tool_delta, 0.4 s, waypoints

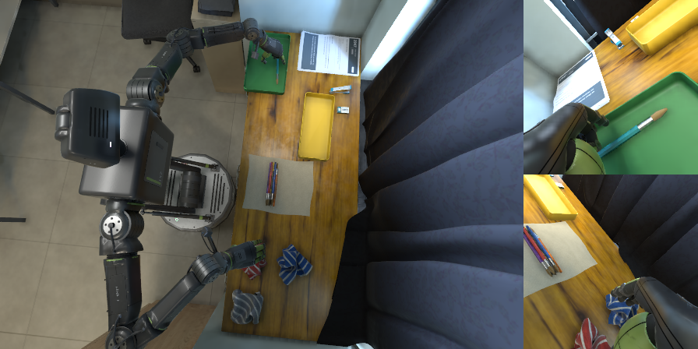R -63 970 -73, -1 100 0, 96 1 27, 96, tips 15 -12 123, 21 106 124, 4 106 125, -13 107 122, -28 104 102. L 53 1132 781, -2 100 1, -100 -2 2, 51, tips 15 -7 120, 15 -101 125, 6 -44 74, -10 -40 66, -21 -39 60. Base. Camera 1922, 0 98 20, 100 0 0

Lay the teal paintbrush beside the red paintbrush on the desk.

R500500500 L500493503500500500488t500493493i500510501m500500499r500500499l500500500 B500500500
